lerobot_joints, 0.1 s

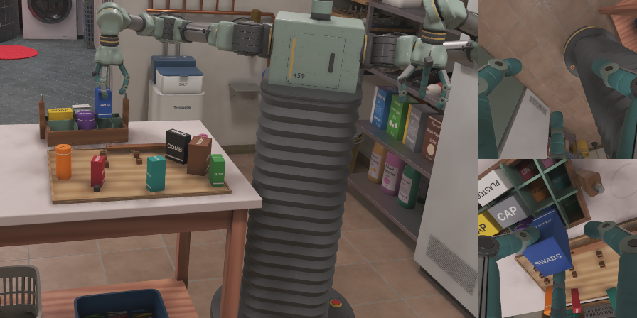R joints 101 129 -86 106 -136 126 49, 85 -657 1049, 6 0 -100, 46 89 3, 64, tips 0 -32 146, 38 22 147, -37 25 148. L joints 112 59 -80 119 -118 140 -58, 368 286 1214, 0 0 -100, 34 -94 0, 92, tips 0 53 146, 47 -27 147, -46 -27 147. Torso joints 435. Base. Camera 2045 -20 1648, -93 -9 -37, -13 99 8
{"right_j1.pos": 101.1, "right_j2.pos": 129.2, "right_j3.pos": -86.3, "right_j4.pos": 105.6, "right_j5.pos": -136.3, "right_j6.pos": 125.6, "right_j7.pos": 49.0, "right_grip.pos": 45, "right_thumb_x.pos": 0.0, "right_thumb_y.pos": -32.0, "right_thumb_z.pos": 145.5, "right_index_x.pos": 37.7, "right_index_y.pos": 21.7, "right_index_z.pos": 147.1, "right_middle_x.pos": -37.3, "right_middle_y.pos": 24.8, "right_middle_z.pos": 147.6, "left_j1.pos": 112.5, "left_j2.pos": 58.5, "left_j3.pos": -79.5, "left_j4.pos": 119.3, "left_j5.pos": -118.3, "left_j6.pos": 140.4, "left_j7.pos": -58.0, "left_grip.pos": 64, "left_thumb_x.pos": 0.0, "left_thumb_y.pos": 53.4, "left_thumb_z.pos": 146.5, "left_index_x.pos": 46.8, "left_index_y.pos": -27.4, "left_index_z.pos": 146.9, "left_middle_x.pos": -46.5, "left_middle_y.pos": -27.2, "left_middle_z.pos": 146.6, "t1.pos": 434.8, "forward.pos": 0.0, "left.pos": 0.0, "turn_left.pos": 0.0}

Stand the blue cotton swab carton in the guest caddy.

{"right_j1.pos": 105.4, "right_j2.pos": 130.1, "right_j3.pos": -91.5, "right_j4.pos": 105.9, "right_j5.pos": -138.4, "right_j6.pos": 123.7, "right_j7.pos": 49.3, "right_grip.pos": 35, "right_thumb_x.pos": 0.0, "right_thumb_y.pos": -27.8, "right_thumb_z.pos": 144.7, "right_index_x.pos": 37.3, "right_index_y.pos": 21.6, "right_index_z.pos": 147.1, "right_middle_x.pos": -33.0, "right_middle_y.pos": 19.3, "right_middle_z.pos": 146.9, "left_j1.pos": 112.6, "left_j2.pos": 58.5, "left_j3.pos": -79.6, "left_j4.pos": 119.2, "left_j5.pos": -118.4, "left_j6.pos": 140.5, "left_j7.pos": -58.2, "left_grip.pos": 64, "left_thumb_x.pos": 0.0, "left_thumb_y.pos": 52.9, "left_thumb_z.pos": 146.4, "left_index_x.pos": 46.5, "left_index_y.pos": -27.2, "left_index_z.pos": 146.9, "left_middle_x.pos": -46.6, "left_middle_y.pos": -26.7, "left_middle_z.pos": 146.6, "t1.pos": 434.0, "forward.pos": 0.0, "left.pos": 0.0, "turn_left.pos": 0.0}
